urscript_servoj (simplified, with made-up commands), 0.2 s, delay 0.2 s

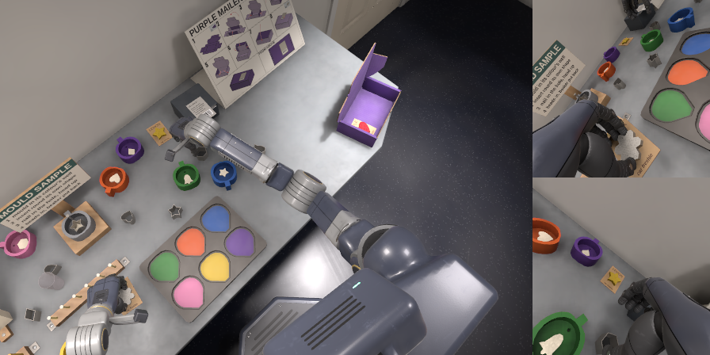R joints 8 62 -35 47 21 -67 17, 721 -144 108, -1 -1 -100, 100 3 -1, 63, tips 15 8 124, 21 86 125, 4 86 125, -12 87 121, -28 89 109. L joints 73 87 -104 105 79 -40 8, 479 259 112, 0 0 -100, -88 47 -1, 32, tips 15 -21 124, 21 -68 125, 4 -69 125, -13 -63 121, -27 -65 109. Torso joints 574. Base. Camera 133 72 1183, 29 -28 -92, -68 -73 1
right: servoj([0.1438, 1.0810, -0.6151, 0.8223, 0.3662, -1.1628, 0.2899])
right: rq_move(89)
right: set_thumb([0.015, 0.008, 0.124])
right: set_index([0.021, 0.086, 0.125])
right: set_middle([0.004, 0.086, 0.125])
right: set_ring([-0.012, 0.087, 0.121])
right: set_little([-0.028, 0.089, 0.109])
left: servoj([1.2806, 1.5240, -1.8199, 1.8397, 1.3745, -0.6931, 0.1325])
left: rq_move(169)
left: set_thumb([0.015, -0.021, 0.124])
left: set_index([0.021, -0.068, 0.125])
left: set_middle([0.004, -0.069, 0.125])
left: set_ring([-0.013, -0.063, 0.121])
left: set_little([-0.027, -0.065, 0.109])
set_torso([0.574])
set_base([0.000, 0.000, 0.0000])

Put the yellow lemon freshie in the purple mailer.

right: servoj([0.0596, 1.1691, -0.6010, 0.6273, 0.3457, -1.0815, 0.3389])
right: rq_move(88)
left: servoj([1.2815, 1.5242, -1.8198, 1.8407, 1.3750, -0.6930, 0.1323])
left: rq_move(210)
left: set_thumb([0.016, -0.032, 0.123])
left: set_index([0.021, -0.061, 0.124])
left: set_middle([0.004, -0.066, 0.124])
